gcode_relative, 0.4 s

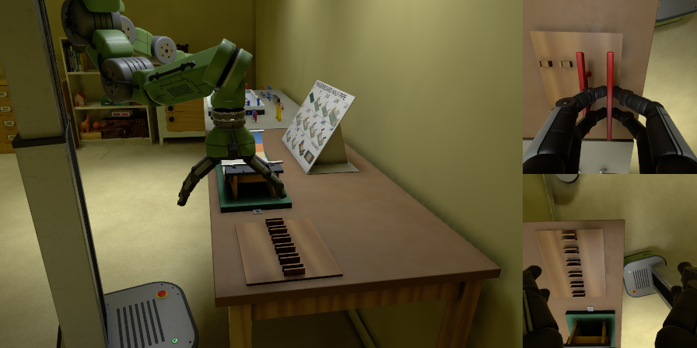R 240 -499 940, 0 -2 -100, -97 25 0, 126, tips 19 -96 131, 18 96 132, -18 96 133, -18 -96 132. L 512 411 847, 0 1 -100, -97 26 0, 2, tips 19 8 146, 18 -9 146, -18 -9 146, -18 9 146. Base. Camera 28 -1123 1259, 37 85 -37, 92 -40 0

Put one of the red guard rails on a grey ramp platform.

T1 G91 G1 X0.2 Y0.4 Z0.2
T2 G91 G1 X0.5 Y-30.9 Z67.4 A0.2 B-0.5 C-4.8 S0.0
